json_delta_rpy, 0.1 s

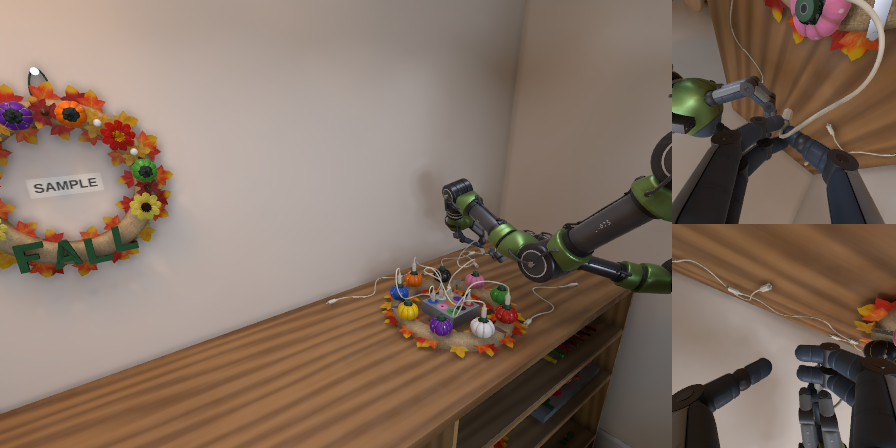R 614 -29 131, 88 1 -48, -24 88 -42, 22, tips 0 -20 129, 12 19 130, -12 19 130. L 636 30 161, -32 -60 -73, 83 20 -52, 0, tips 0 6 144, 12 -8 147, -12 -1 145. Base. Camera -89 1071 630, 81 -50 -31, -53 -85 -3

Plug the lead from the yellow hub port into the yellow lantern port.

{"right": {"position": {"x": 3.9, "y": -2.5, "z": 0.1}, "rotation": {"roll": 2.0, "pitch": 2.6, "yaw": -1.6}}, "left": {"position": {"x": -2.2, "y": 18.8, "z": 3.8}, "rotation": {"roll": 1.5, "pitch": -0.8, "yaw": 1.2}}}
